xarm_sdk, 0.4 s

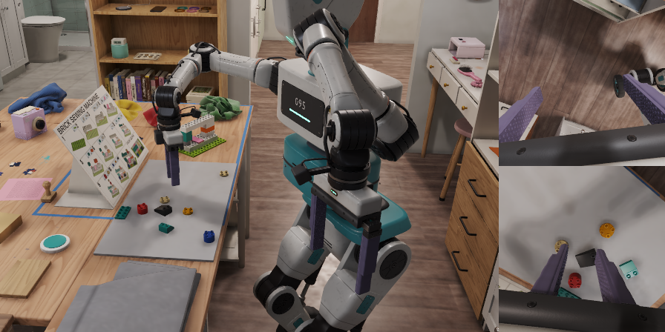R 409 -283 110, 0 0 -100, 10 99 0, 43. L 354 471 287, 0 0 -100, 0 -100 0, 128. Base. Camera 838 1064 861, -41 -79 -45, -89 45 1
right.set_servo_cartesian([408.8, -283.5, 110.0, 179.8, -0.1, 174.1])
right.set_gripper_position(289)
left.set_servo_cartesian([354.5, 470.9, 286.9, -179.9, 0.0, -0.1])
left.set_gripper_position(850)
base.move(0.0, 0.0, 0.0)

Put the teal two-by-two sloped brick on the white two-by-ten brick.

right.set_servo_cartesian([435.7, -237.6, 97.8, 179.8, 0.2, 191.5])
left.set_servo_cartesian([354.5, 470.9, 286.7, -179.9, 0.0, -0.1])
